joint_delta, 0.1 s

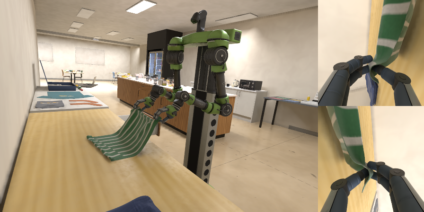R joints -21 -23 134 -11 -81 19, 475 -144 1006, 95 0 -32, 32 0 95, 0, tips 0 -7 143, 12 1 145, -12 1 145. L joints -16 -24 135 -8 -80 14, 477 162 1006, 95 -1 -31, -31 0 -95, 0, tips 0 5 142, 12 -5 144, -12 -5 144. Torso joints 675. Base. Camera 1043 1039 1309, -54 -82 -21, -84 54 7

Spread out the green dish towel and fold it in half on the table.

R519562531502446467500t500523486i500482489m500481489 L515565534502433473500t500481489i500516491m500516492
